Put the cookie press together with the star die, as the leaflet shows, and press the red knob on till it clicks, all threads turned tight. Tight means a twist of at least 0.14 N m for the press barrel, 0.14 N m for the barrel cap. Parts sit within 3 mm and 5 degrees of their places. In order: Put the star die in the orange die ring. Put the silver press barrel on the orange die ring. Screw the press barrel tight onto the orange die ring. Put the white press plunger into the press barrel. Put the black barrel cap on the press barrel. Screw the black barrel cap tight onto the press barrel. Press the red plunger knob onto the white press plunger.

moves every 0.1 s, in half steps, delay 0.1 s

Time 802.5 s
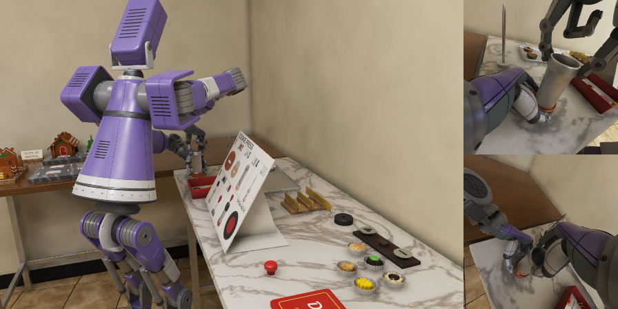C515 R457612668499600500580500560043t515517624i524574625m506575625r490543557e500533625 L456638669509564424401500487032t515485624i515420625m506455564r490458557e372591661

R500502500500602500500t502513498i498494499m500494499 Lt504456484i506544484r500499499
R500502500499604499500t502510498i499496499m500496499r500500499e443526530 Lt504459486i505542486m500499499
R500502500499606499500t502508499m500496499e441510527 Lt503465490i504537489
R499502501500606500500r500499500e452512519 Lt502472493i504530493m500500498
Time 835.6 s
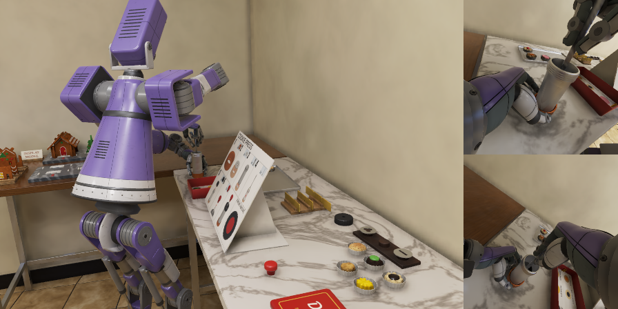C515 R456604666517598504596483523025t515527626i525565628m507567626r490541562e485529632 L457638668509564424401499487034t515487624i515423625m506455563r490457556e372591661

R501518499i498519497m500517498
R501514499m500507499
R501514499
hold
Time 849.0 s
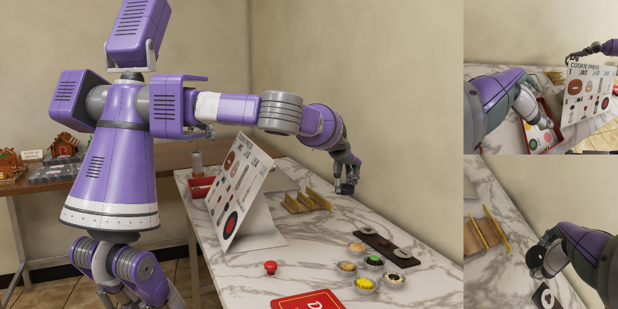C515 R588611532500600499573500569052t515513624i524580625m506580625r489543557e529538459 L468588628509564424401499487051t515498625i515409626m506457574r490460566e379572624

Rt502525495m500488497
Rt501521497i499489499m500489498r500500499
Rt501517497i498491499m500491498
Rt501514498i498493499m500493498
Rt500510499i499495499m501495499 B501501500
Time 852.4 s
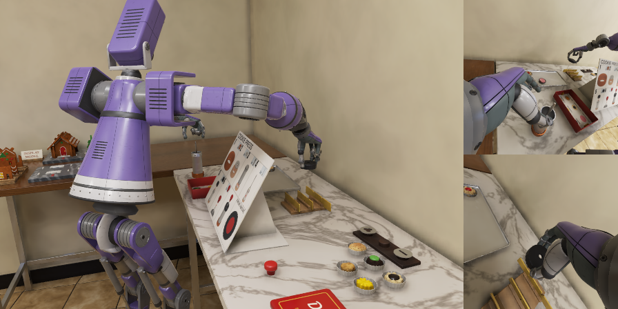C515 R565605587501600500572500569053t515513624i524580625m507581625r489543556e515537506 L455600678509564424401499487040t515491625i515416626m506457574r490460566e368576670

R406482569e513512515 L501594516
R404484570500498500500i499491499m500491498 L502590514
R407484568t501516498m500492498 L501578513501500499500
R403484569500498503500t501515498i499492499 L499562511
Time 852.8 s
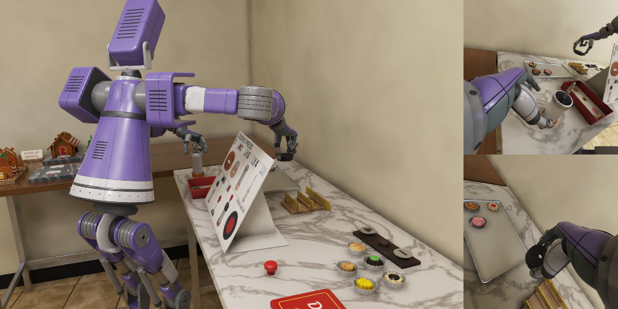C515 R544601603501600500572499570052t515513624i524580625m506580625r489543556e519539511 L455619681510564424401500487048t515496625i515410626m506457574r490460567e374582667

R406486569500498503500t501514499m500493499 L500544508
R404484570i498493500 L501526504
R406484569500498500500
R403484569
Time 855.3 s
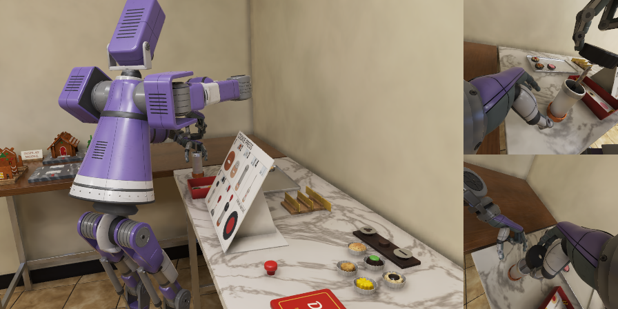C515 R457592666500600500568500573053t515512624i524580625m506580625r489543556e509537616 L455625682510564424401500487048t515496625i515410626m506457574r490460567e377583666

Rt501516498i499492499 L499502499
Rt502518498i499491499m500492499 L502510487
Rm500491498 L504520475
Rm500492498 L505530463
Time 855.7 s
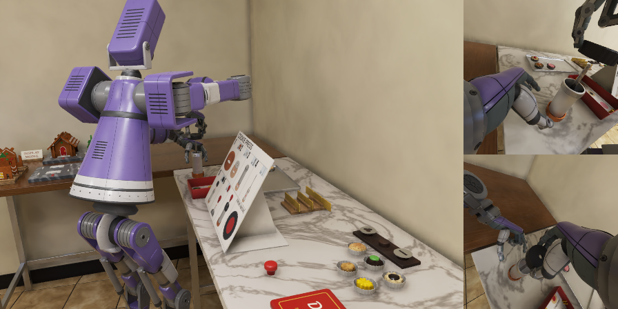C515 R457592666500600500568500574052t515513624i524580625m506580626r489543556e509537616 L456628680510564424401500487048t515496625i515410626m506457574r490460567e376584665

Rt501516498i499492499 L505532461
L505532463
Rt501515498m500493499 L505530466t500499500i500501500e491514490
Ri499493499 L504526469t500494500i500507500
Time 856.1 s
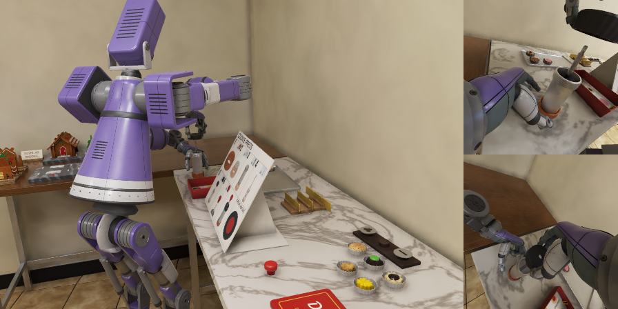C515 R457592666500600500568500573052t516512624i524580625m506580625r489543556e509537616 L457635672510564424401500487048t515496625i515410626m506457574r490460567e373589661

L503524473t500490500i500511500
L501516480t500490500i500511500
Lt500498500i500503500r500500499
Lt501481497i502519497m500500499r500500498
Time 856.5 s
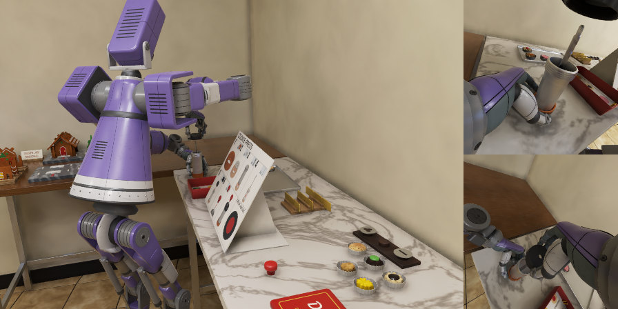C515 R457592666500600500568500573053t516513624i524580625m506580625r489543556e509537616 L457638668510564424401500487036t515488625i515419626m506457574r490460566e372591660

Rt500516498i498492499 Lt504461489i505539488m500500497r500500497
Lt505447479i507551477r500500497
Lt505449480m500500497r500500497
Lt506449479i506552476m500500497r500500497
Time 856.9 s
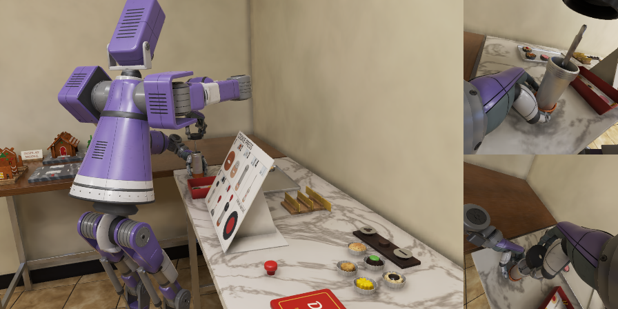C515 R457592666500600500568500573053t515513624i523580625m506581626r489543556e509537616 L457638667510564424401500487030t515483624i516419625m506457571r490460563e372591660

Lt505457484i505548482m500500497r500500497
R500502500 Lt504467490i505543488m500500497r500500497
R499516499 Lt503475494i504536493m500500497r500499497
R496532496 Lt502483497i501527496m500500497r500499497
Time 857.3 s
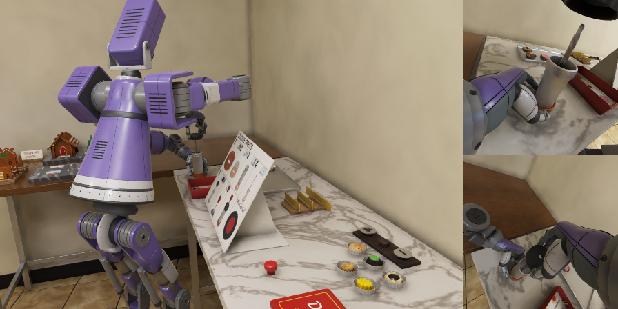C515 R457594666500600500568500573053t515513624i523580625m506581626r489543556e509538616 L457638668510564424401500487031t515483624i517418625m506457567r490459559e372591660

R496536496 Lt502491499i499518498m500500497r500499497
R497534497 Lt501493499i500511499m500500497
R500530500 Lt501493499i500509499m500499498r500499499
R500530500 Lt501487499i501513499m500499500r500499500
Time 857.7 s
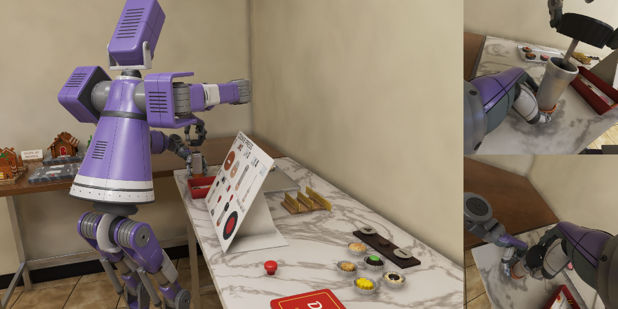C515 R457602666500600500568500573053t515513624i523580625m506581626r489543556e508542616 L457638668510564424401500487034t515487624i514421625m506456563r490458556e372591660

R500532500 Lt503475496i503523496m500499502r500499502
R500534500 Lt504461489i505537489
R500534500 Lt505455485i506543484m500499500r500500501
R503528500501504499500 Lt504457486i505541485m500500499r500500499
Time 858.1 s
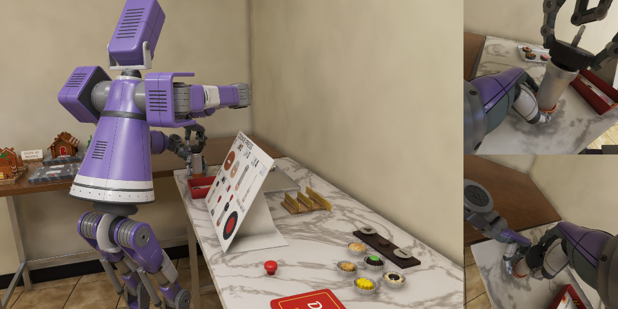C515 R457609666500600500568500573053t515513624i523580625m506581626r489543556e507546616 L457638668510564424401500487033t515485624i515421625m506455564r490457558e372591660

R501516499500522500500 Lt504462489i505538488
R499506499500544500500e466492528 Lt503468492i503533491m500500499r500499498
R500504500500572500500t501517498m501492498e445472544 Lt502477495i499525494
R500504500500594500500e429462550 Lt502483498i498518497
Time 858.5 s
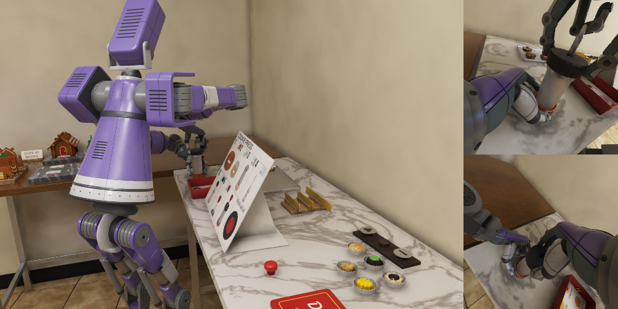C515 R457610666500600501588500548052t514513624i523580625m506581625r489543556e501545622 L457638667509564424401500487033t515486624i516421626m506455563r490457556e372591660

R499504499497602500500t502518498i499491500e425454546 Lt502487498i500514498m500500499
R500502500497606500500m500491499e427456539 Lt502490499i500510499
R500502500500606500500t503519497i499490499e439474528 L500500503500500500500t502489499
R497502500500606500500e457498518 Lt502483498i501516498m500500501r500501501
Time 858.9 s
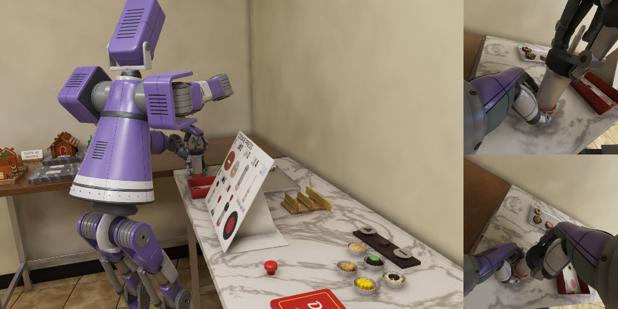C515 R457610666500600500593500463052t515513624i524580626m506581625r489543556e486537630 L457638668510564424401500488035t515487624i515421625m506455562r490456555e372591660

R500502500500606500500t503518498i499491499 Lt503472494i503527494m500500502r500501502
R500502500500606500500t502516498i499492499 Lt504459488i505538487r500501501
R499502499500606500500t501515498m500492498 L500500500t504461489i505536489
R499504499501606501500e507516496 Lt503465491i504532490m500500499r500500499
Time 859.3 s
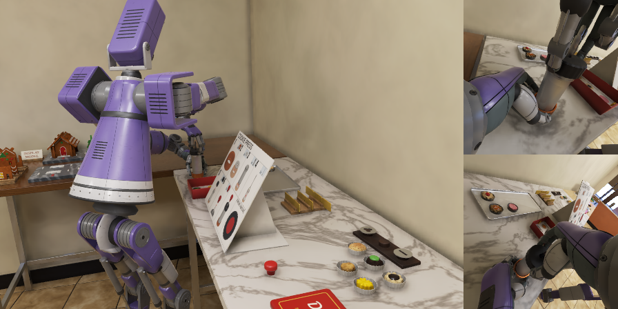C515 R457611666501600500547500412052t515513624i524580625m506581625r489543556e483542631 L457638668510564424401500488033t515486624i515422625m506455564r490458557e372591660

R500504500501606501500m500493499 Lt503470493i503528493r500499499
R501502501501604501500t501516498m500493499 Lt502476496i501523495
R500502500500604503500t501517498m500492499 Lt502482498i502516498m500500499
R500502500500606503500t501518498i498491499 Lt502486498i502512498
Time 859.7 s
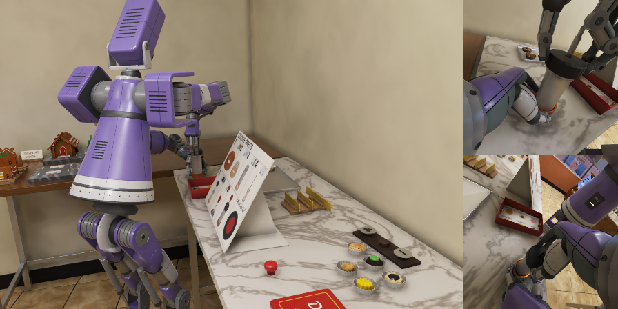C515 R457611666501600500471501404052t515513624i524580625m506580625r489543556e490545628 L457638668510564424401500488034t515487625i514422625m506455563r490457556e372591660

R500504500500608500500 Lt501489499i501509499
R500502500500608500500
R501502501501604501500 Lt502481498i502517498m500500501r500501501
R501504501501602501500 Lt503470494i503527494m500500502
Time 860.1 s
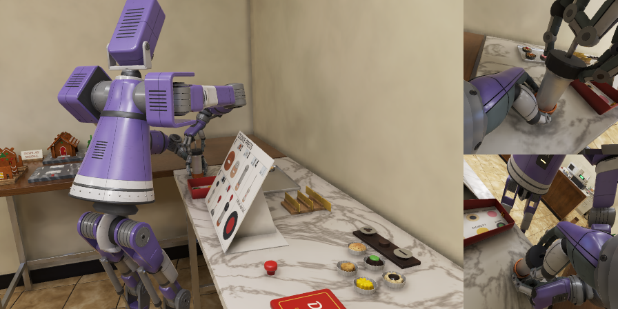C515 R457611666501600500411501454052t515513624i524580625m506580625r489543556e507545617 L457638668510564424401500488034t515487624i515422625m506455563r490457556e372591660

R500502500501602501500 Lt504460489i505538488m500500501
R500502500501594501500t501514499i499493500m500494499 Lt504462490i505536489
R500502500501578501500t500505500i500497500m500498500 Lt503465491i504534490m500500499r500499499
R501502501501562501500t500499500i500501500m500501500 Lt503469493i503529492
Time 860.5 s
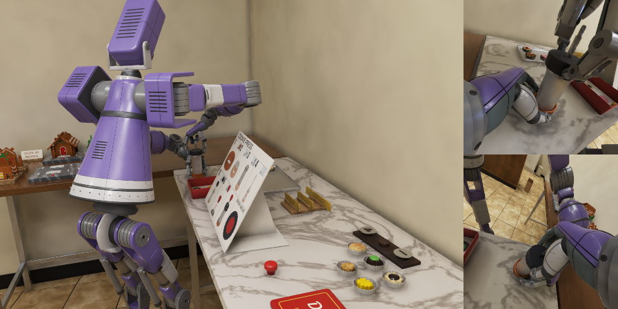C515 R457611666501600499402501521053t515512624i524580625m506581625r489543556e519541605 L457638668510564424401500487033t515486624i516422626m506455564r490457556e372591660

R500502500501536501500t500499500i500501500m500501500 Lt502475495i501525494
R500502500t500499500i500502500m500502500 Lt502481497i502519497
R501500501501502499500t500498500i500502500m500503500 Lt501486498i501514498
R500500500t500496500i500505500m500505500r500500501 Lt501489499i501511499
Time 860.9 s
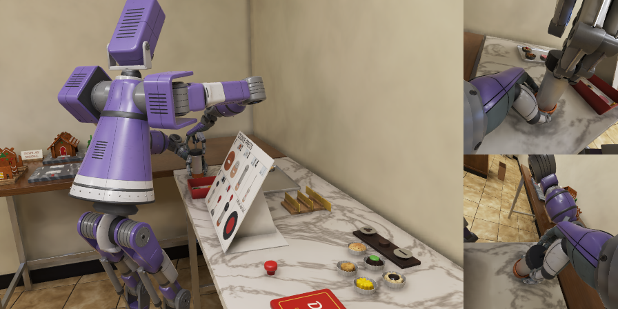C515 R457611666500600500407500537058t515510624i524582625m506583625r489543556e520539603 L457638668510564424401500488034t515487624i514422625m506455563r490457556e372591660

Rt500495500i500505500m500505500r500499505 Lt501490499i501509499
Rt500497500 Lt502485498i502513498r500501501
R500500500500496500500r500499505 Lt502476496i503521496m500500501
R500500500500466500500r501499505 Lt503466492i504531492
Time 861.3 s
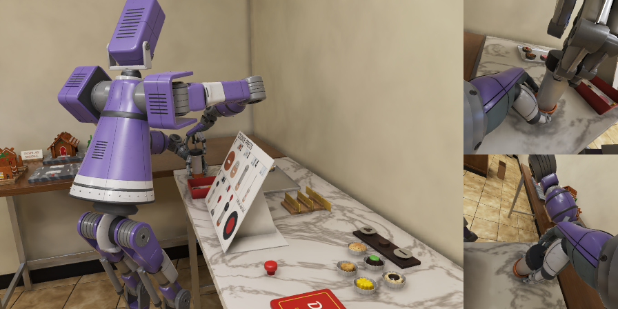C515 R457611666501600500407501536067t515506624i524587625m506588625r489541561e520539603 L457638668510564424401500487034t515487624i515422625m506455563r490457556e372591660

R500500500500428500500 Lt503463490i504535489
R500502500500404500500r500499503 Lt503464491i504534490m500500499r500499499
R499500501500392500500 Lt502468492i504531491
R499500501499386499500 Lt502472494i505526494
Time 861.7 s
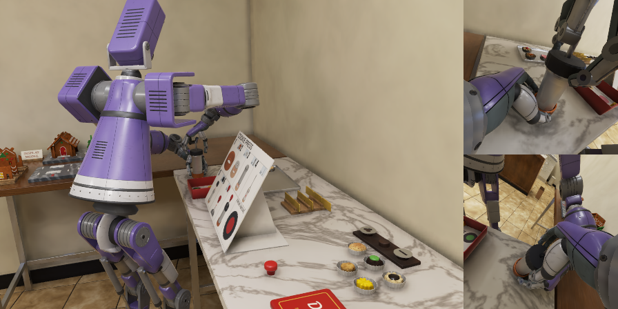C515 R457611666500600501404500471067t515506624i524587625m506588625r490540566e511546613 L457638668510564424401500488033t515486624i514422625m506455563r490457556e372591660

R499500501499384499500 Lt501479497i503520497
R499500501499384499500 Lt501485498i502515498
R500500500499386499500 Lt500488499i501512499
R500500500500384497500 Lt500489499i501510499
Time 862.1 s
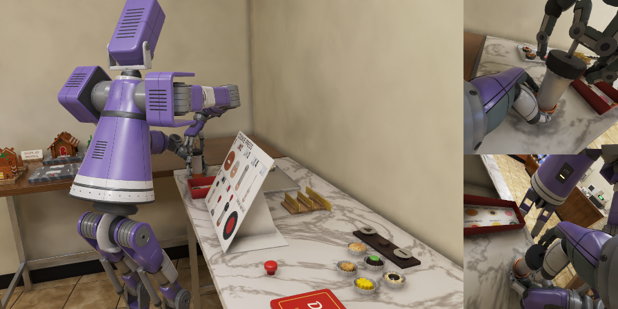C515 R457611666499600500471500404067t515505624i524587625m506588625r490540566e493547627 L457638668510564424401500488034t515487625i515421626m506455563r490457556e372591660

R500500500500384497500e439478531 Lt500485498i501514498
R501500501500384497500 Lt501477496i502522496m500500501r500501501
R503500500501386499500e478486509 Lt502467492i503532491
R501498501501386499500 Lt502466492i504533491
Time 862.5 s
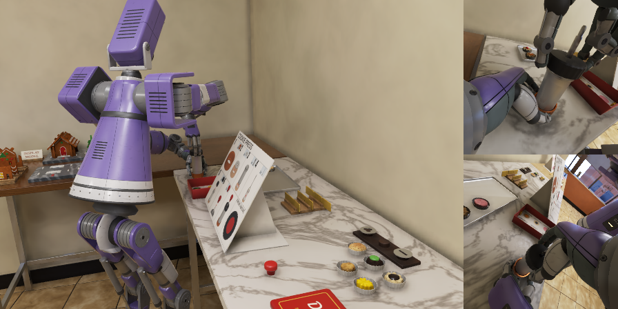C515 R457611666499600500554500416067t515505624i524587625m506588625r490540566e483543631 L457638668510564424401500487033t514486624i513422625m506455564r490457557e372591660

R500500500501386499500 Lt503468493i505531492m500500499r500500499
R500502500500384500500 Lt503471494i505527494
R500500500500388500500e522456491 Lt502476496i503523495r500499499
R500500500499388499500 Lt501479497i501521496
